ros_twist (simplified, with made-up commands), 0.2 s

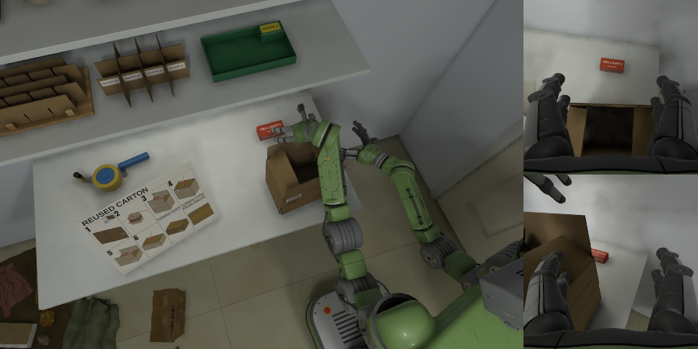R 697 -43 218, 89 40 -21, 41 -91 -1, 126, tips 19 -74 146, 18 74 147, -18 74 147, -18 -74 147. L 754 150 313, 65 5 -76, 7 -100 0, 126, tips 19 74 146, 18 -74 147, -18 -74 147, -18 74 147. Base. Camera 187 501 1335, 39 -16 -91, -35 -93 1

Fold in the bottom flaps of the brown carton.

right_twist: {linear: {x: 0.002, y: 0.000, z: -0.008}, angular: {x: 0.00, y: 0.00, z: 0.00}}
right_gripper: {position: 0.126}
right_thumb: {thumb_x: 0.000, thumb_y: 0.000, thumb_z: 0.000}
right_index: {index_x: 0.000, index_y: 0.000, index_z: 0.000}
right_middle: {middle_x: 0.000, middle_y: 0.000, middle_z: 0.000}
right_ring: {ring_x: 0.000, ring_y: 0.000, ring_z: 0.000}
left_twist: {linear: {x: 0.030, y: 0.003, z: 0.002}, angular: {x: 0.01, y: -0.09, z: 0.00}}
left_gripper: {position: 0.126}
left_thumb: {thumb_x: 0.000, thumb_y: 0.000, thumb_z: 0.000}
left_index: {index_x: 0.000, index_y: 0.000, index_z: 0.000}
left_middle: {middle_x: 0.000, middle_y: 0.000, middle_z: 0.000}
left_ring: {ring_x: 0.000, ring_y: 0.000, ring_z: 0.000}
cmd_vel: {linear: {x: 0.000, y: 0.000}, angular: {z: 0.00}}
